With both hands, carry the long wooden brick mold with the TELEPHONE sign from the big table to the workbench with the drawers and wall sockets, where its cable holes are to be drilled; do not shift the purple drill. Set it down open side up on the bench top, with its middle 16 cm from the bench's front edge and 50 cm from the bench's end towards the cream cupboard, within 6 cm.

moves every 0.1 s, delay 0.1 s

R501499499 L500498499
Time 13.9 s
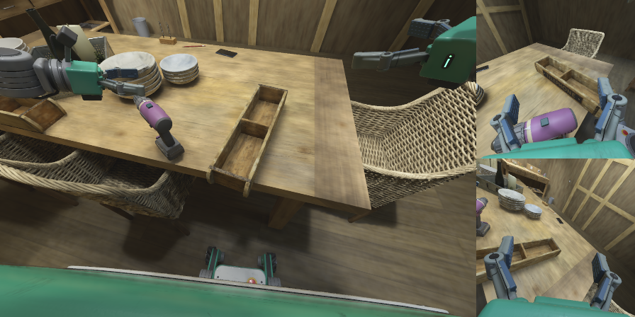C555 R568529334456525586585480549116e659502237 L441557353585532542549485414116e348512264 E505554

E495490
E483469
R500498498 E471446
E466437
E474451
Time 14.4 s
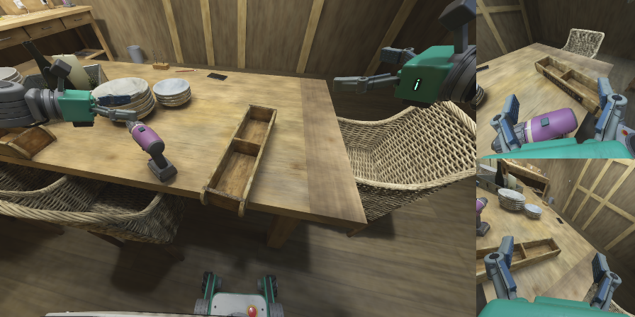C545 R558532337448525582580480557116e658506249 L430561343580532550556485419116e346515247 E500545

hold
hold
hold
hold
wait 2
R505504505499500499460 L509498501498496500460
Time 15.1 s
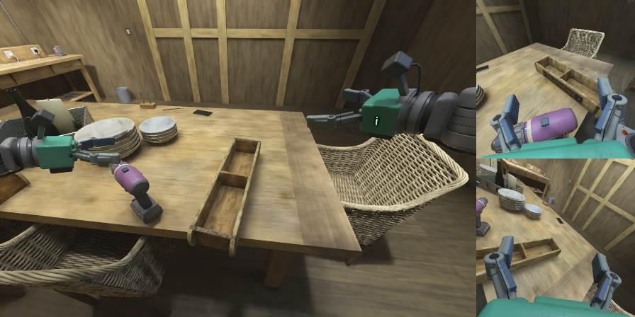C539 R553535339444525579577480561116e656508255 L424563338578532554561485422116e345518237 E497539

R511509512497501498460 L518497505496492501460
R518516520495502497460 L528496510494488501460
R523521525494502496500 L536497512492484501500
R528527531493503495500 L545499512489479502500
R532530534492504494500 L550500511487475502465
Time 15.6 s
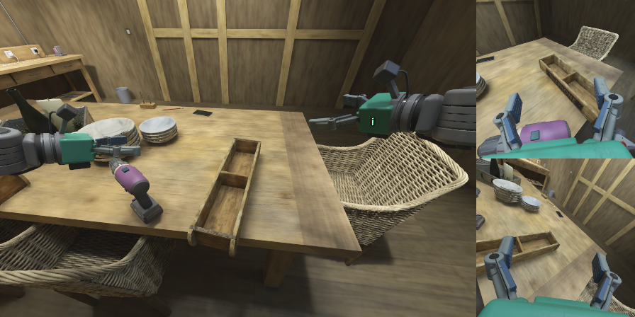C539 R560543348447534578577481560114e655506257 L437563343565539565575478438086e353507250 E497539

R534532535491504494460 L552503507486474502500e549463556
R535532534491503494480 L551506503487474502500e560462556
R535531532491503493500 L549507499487474502500e570464553
R534531530490504493500 L547510495487474502500e577469548
R533530529490504494500 L545513491487474502500e581475541
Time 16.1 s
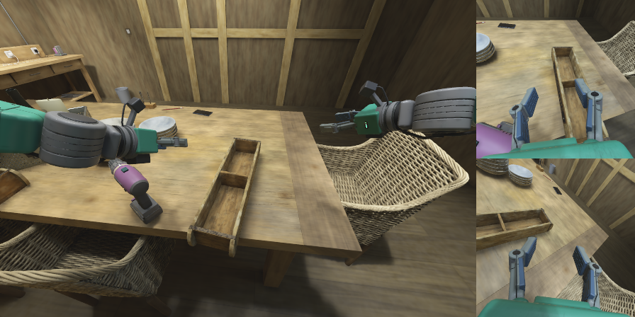C539 R577560367457552574579482559064e644494265 L463566345530559575595471485064e384488277 E497539

R533530528491504494500 L543515488487474502500e582484533
R533529527491504493500 L542518483487474502500e580493527
R533528526491504493500 L542520479487475501500e576501523
R532526525491504493500 L540523475487475501500e571509520
R531527524491504493500 L538525471487476501500
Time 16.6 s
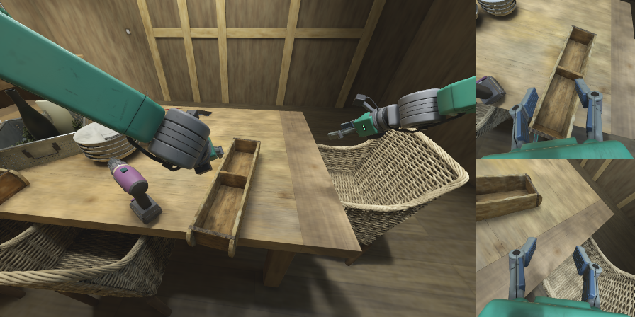C539 R595577382468568566581483557064e619485284 L486576338494577564590477536064e425485291 E497539

R528523521492503494500 L534524471491484501500
R524518516493503495500 L528521473
R518513511495502495500 L521516477
R513509508496502496500 L515513481
R509506505 L510509487
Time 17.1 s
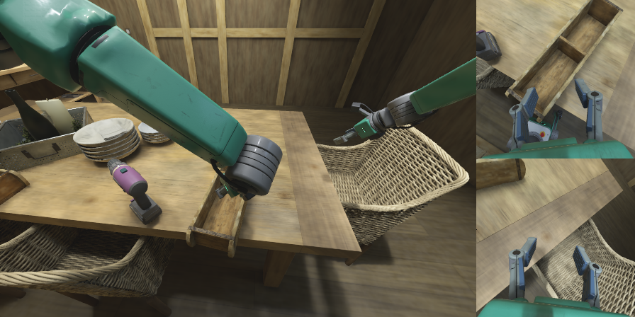C539 R609589392478579557582483555064e603491297 L502588324482582554582483555064e444492294 E497539

R506504504499501498500 L506506491
R504501501 L503502495
hold
R499498498
hold
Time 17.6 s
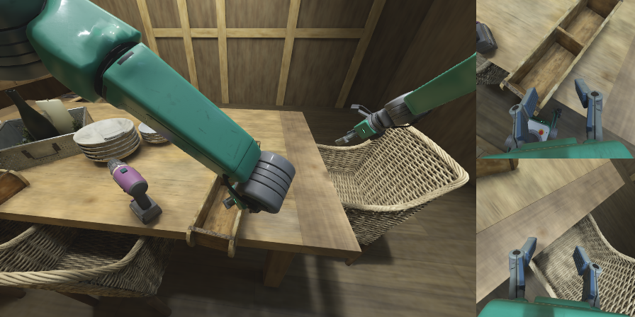C539 R611590393480580556582483555064e602493298 L504590322482582554582482555064e447493294 E497539

hold
hold
R499497498 L499498498
R499497497 L498497498
hold
hold
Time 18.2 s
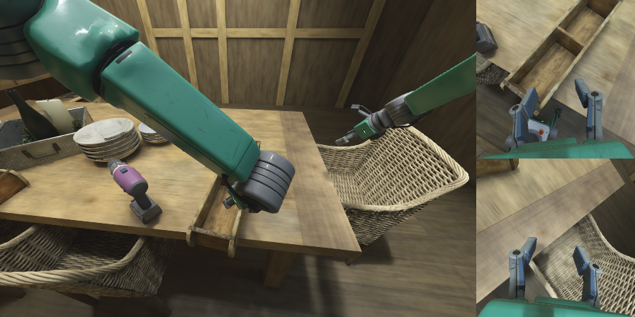C539 R611590393480580556582483555064e602493298 L504590321482582554582482555064e447492294 E497539

hold
B500499502
B499495510
B498488522
B496481534
B495475545
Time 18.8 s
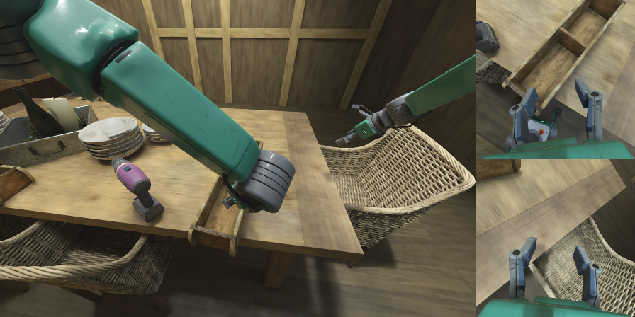C539 R612590393480580556582482555064e604493299 L504590321482583554582482555064e448493293 E497539

B495469555
B495465564
B494461571
B494459575
B494457578
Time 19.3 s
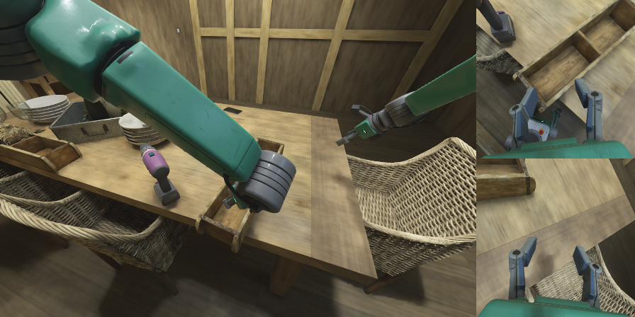C539 R612590393480580556582482555064e603493298 L504590321482583554582482555064e448493294 E497539

B494457580
B494458579
B494459576
B495462571
R498497499500500500500 B495465564
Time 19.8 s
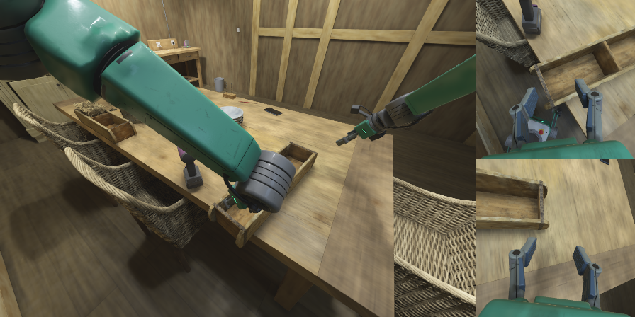C539 R611590393480580556582483555064e602493298 L504590321482582554582482555064e447493294 E497539

B495470555
L498499499 B495476545
B497482534
B498488522
B499495510
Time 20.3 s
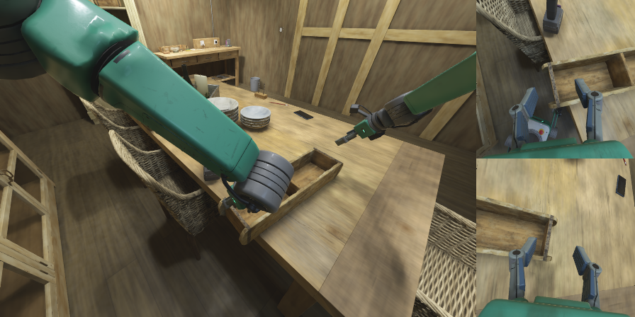C539 R610590393479581556582483555064e600493299 L503590321482582554582482555064e445492294 E497539

hold
hold
hold
R500498498
hold
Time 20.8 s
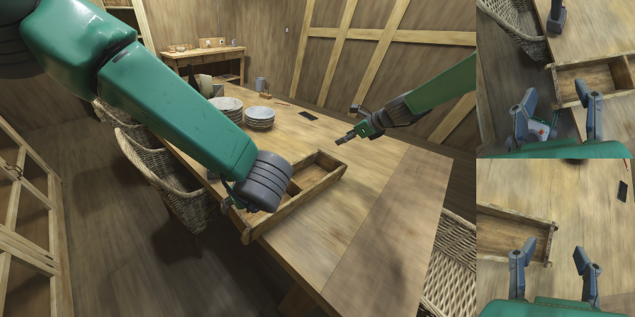C539 R611590393480581556582483555064e602493298 L504590321482583554582482555064e447492294 E497539

hold
hold
hold
hold
R499511499 L499511499
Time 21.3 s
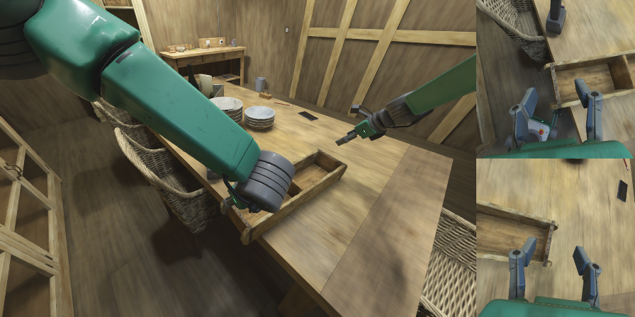C539 R611590393479580556582483555064e602493298 L504590321482582554582482555064e447493294 E497539

R499523499 L499524500
R500531500 L500531501
R500530501 L501530501
R500529500 L500530499e504532513
R500526499 L499528498e495540517
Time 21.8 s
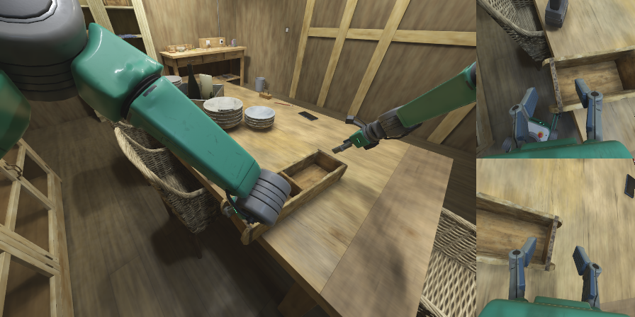C539 R611604393479581556582483555064e607504302 L504604322482582554582483555064e451504298 E497539

R500516499 L498517499e494530512
L498505500
hold
L499498498500500500500
hold
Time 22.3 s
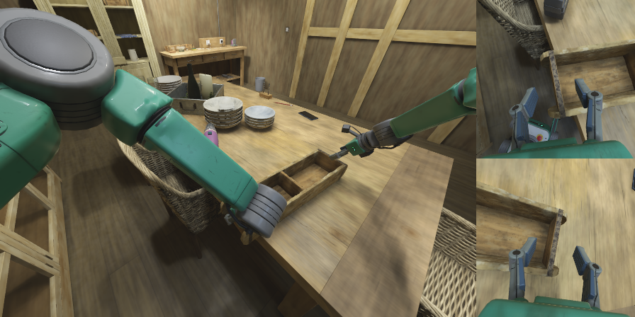C539 R612610394479580556582483555064e608507303 L504610322482582554582483555064e449510302 E497539

R499499499
hold
R498498499
L499498498
hold
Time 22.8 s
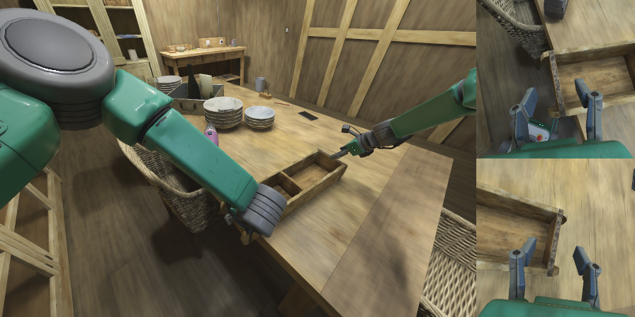C539 R611610394480580556582483555064e608507303 L504610322482583553582483555064e449510301 E497539

hold
R499506500 L499506501
R499514502 L498514504e497521507
R498522505500501499500 L497523507e493532510
R497525506 L496527508e496531508
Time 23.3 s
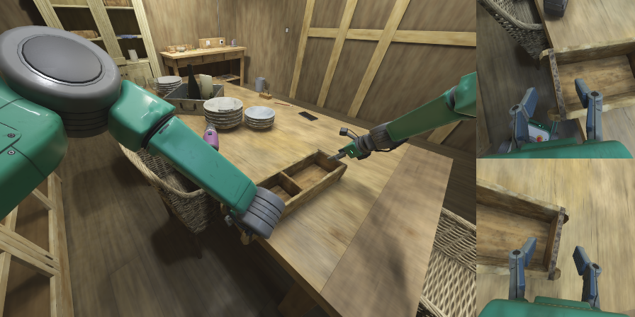C539 R611616395480581556582483555064e608513305 L504616324482583553582483555064e448518304 E497539

R497524505 L495526507
R498519503 L497520505
R498514502 L498515503e498518503
R498509501 L498510502e496517503
R498503500500500500500 L498505501
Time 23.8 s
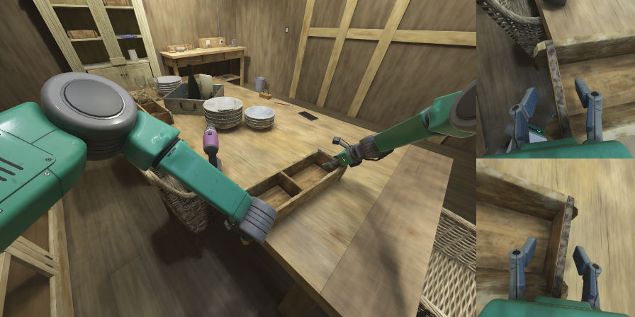C539 R610627398481581556582482554064e607523307 L503627327482583553582483555064e447528305 E497539

hold
hold
hold
R500498499
hold
R499498499500500500460 L499499499500501500460
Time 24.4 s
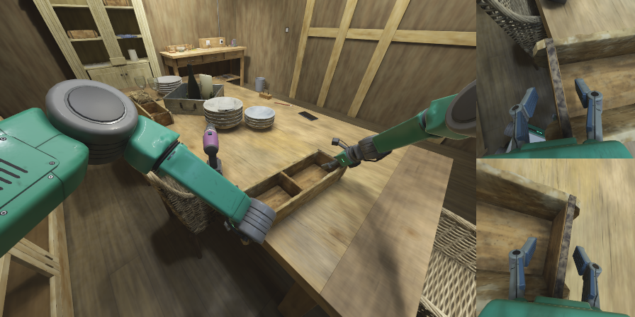C539 R611627398481581555582483554064e607523308 L503627327482583553582483555064e447528306 E497539

R499497498500500500460 L499498499500501500460
R499498498500500500460 L499498499500500500460
hold
hold
L499499499
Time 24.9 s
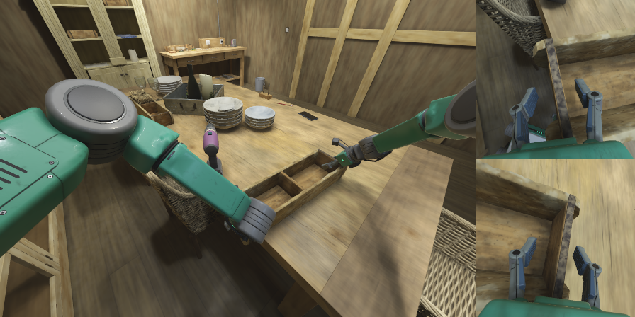C539 R610627398480581555582483554064e607523308 L503627327482583553582483554064e447528306 E497539

hold
R499497498500500500460 L499499499500500499460
R499497499500500500460 L499498499500500499461
R499498499501500500475
hold
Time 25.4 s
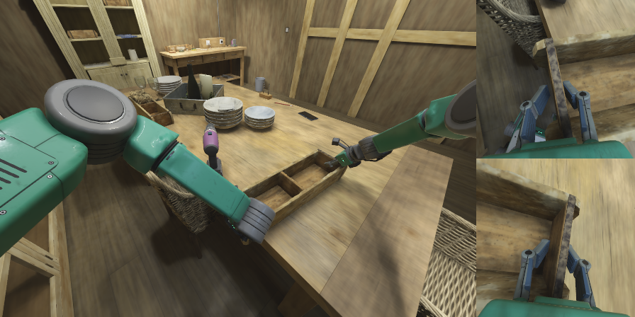C539 R610627398480581555582483555022e607523308 L503627327482583553582482554024e447528306 E497539

R499498497500500500500
hold
hold
hold
L498499498501499500500
hold
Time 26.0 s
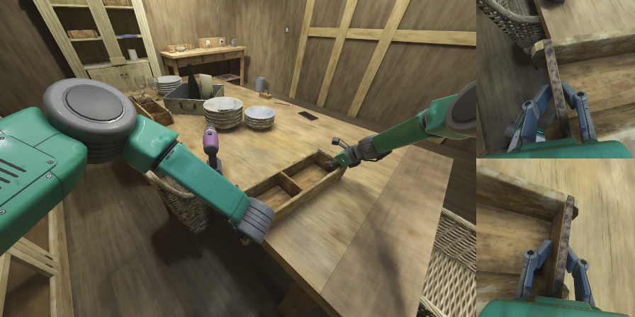C539 R610627398480581556583483554016e607523307 L503627327482583553583483553016e447528305 E497539

hold
R500497498 L498498498
R500492498e497499502 L498493498e501497500
R500484498e497491502 L498485498e501489500
R500473499e497483502 L498474499e501479500
R499465498e497478501 L498468499e501474500
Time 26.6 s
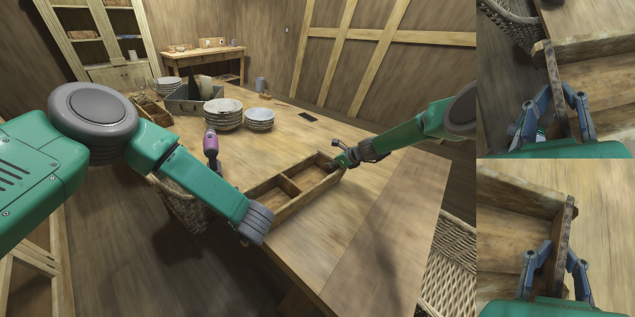C540 R610629397480581555583484554016e606524307 L502629326482583553583484553016e446529305 E497539

R500459498e498473500 L498461498e499470499
R500462498e498475500 L499463498e499472499
R500468498e498481501 L499470498e501477500
R500475498e499485502 L498475499e502481500
R500473499e499485502 L499474499e501480500
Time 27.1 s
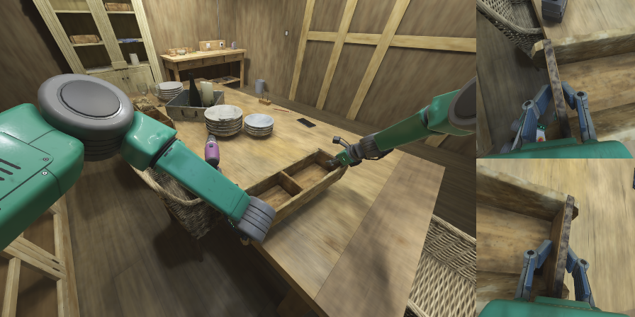C540 R610626397480581555583484554016e606522307 L502625326482583553583484553016e446528305 E497539

R500473498e499484501 L499474498e501479500
R500472497e499484501 L498474497e502479500
R499474497e499486502 L498476498e501481500
R500476498e499487502 L498478498e502483500
R500481498e499491503 L498482498e503486500
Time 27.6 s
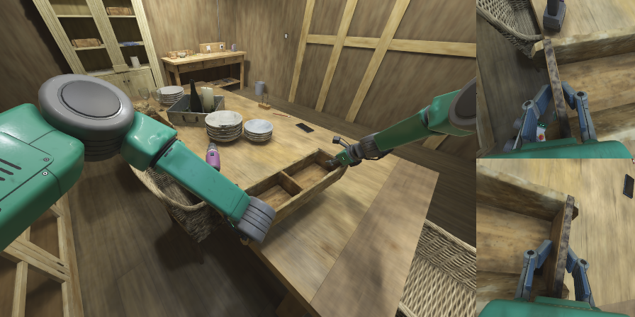C540 R610626397480581555583484554016e606521307 L502626326482583553583483554016e446527305 E497539

R500488497e499498502 L499488498e503492500
hold
hold
hold
hold
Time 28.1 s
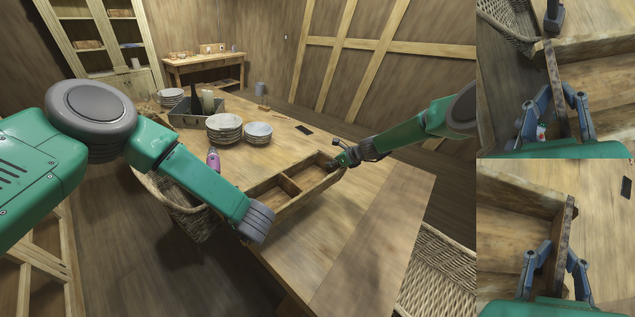C540 R610628397480581555583484554016e606523307 L502627326482583553583483553016e446528305 E497539

R499485496 L498486496
R500475495 L499476495
R500463493 L499465493
R499457491 L497459492
R498451487501501498500 L493453494501500499500
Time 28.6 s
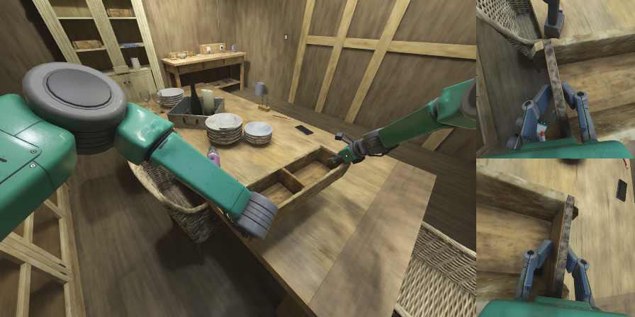C540 R610617395480581555583484554016e606512304 L502616325482583553583483553016e444520304 E497539

R496449483501503498500 L487451496501502499500
R493450476501505499500 L478453500501505499500
R491454470502507499500 L471457503502507500500
R487461464501509499500 L464463506502509500500
R483468460501510500500 L460468508502510499500
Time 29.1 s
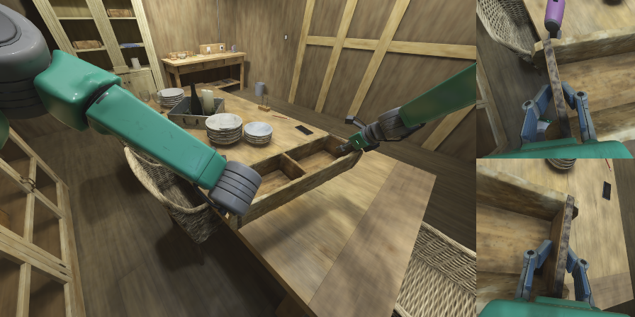C540 R607595384488581558589483542016e605488293 L491595326489583555589483542016e425504300 E497539

R478475458501510500500 L456475508501510499500
R475481457501510499500 L455480508501510500500
R472486457501510499500 L455486506501509500500
R470489458501509500500e520499484 L456489504502508499500
R468492459500508500500 L457492502501508499500
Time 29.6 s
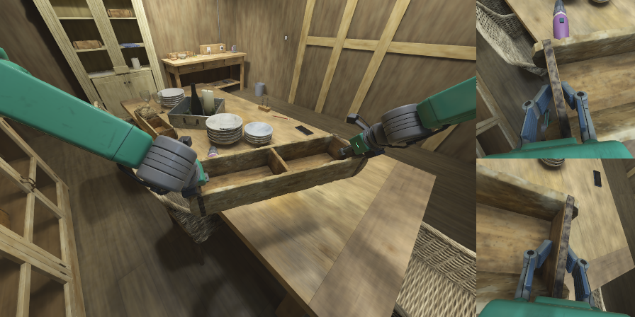C540 R594587363499580560596483523016e620480278 L470588331501582557596483523016e397498291 E497539

R466495460500507499500 L456493501501507500500
R463496462500506499500 L456495498501506500500
R463498463500506499500 L457497496501505499500
R462499464500505499500 L458498494501505499500
R462499465500504499500 L458498492501504499500
